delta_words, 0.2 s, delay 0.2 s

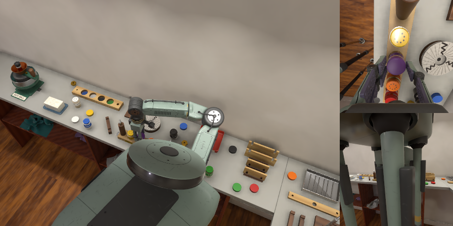R -172 1324 858, 0 100 0, 31 0 95, 45. Base. Camera 1405, -1 80 60, 100 1 0

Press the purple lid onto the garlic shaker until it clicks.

R up 2 open 9 B500500500
